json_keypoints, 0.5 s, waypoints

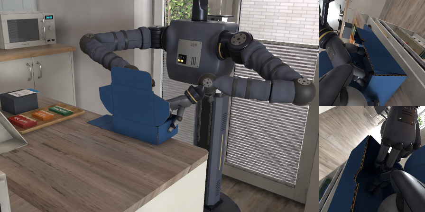R 453 40 888, 22 1 -98, 15 99 5, 52, tips 12 12 123, 23 78 125, 6 80 125, -10 40 66, -21 39 60. L 438 142 913, 54 4 -84, -10 99 -2, 14, tips 14 -35 123, 24 -65 125, 6 -63 124, -10 -43 56, -22 -42 51. Base. Camera 1328 833 1379, -73 -60 -32, -64 77 2
{"right": {"points": [426.4, 38.6, 1004.9, 447.2, 4.9, 886.1, 457.9, 75.8, 889.5], "thumb": [12.1, 12.2, 123.2], "index": [23.1, 78.4, 125.1], "middle": [6.3, 79.5, 125.0], "ring": [-9.8, 40.4, 66.2], "little": [-21.3, 39.0, 59.8]}, "left": {"points": [373.3, 137.9, 1013.8, 436.5, 158.9, 912.5, 440.0, 125.4, 913.3], "thumb": [14.3, -35.4, 122.9], "index": [23.8, -65.3, 124.8], "middle": [5.9, -62.8, 123.8], "ring": [-10.0, -43.4, 55.6], "little": [-21.9, -41.7, 50.8]}, "base": [0.0, 0.0, 0.000]}

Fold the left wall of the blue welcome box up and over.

{"right": {"points": [430.7, 34.8, 987.9, 450.7, 3.7, 868.6, 460.9, 71.5, 872.4], "thumb": [17.7, 16.4, 125.1], "index": [23.4, 78.0, 125.3], "middle": [6.3, 79.0, 125.0], "ring": [-9.9, 40.6, 64.6], "little": [-20.7, 38.7, 59.3]}, "left": {"points": [414.1, 130.3, 1031.6, 440.5, 151.9, 916.1, 443.6, 132.2, 914.8], "thumb": [12.3, -51.1, 116.1], "index": [23.4, -58.2, 122.6], "middle": [6.0, -54.9, 121.2], "ring": [-10.2, -43.2, 55.5], "little": [-21.5, -41.7, 50.9]}, "base": [0.2, 0.0, 0.000]}
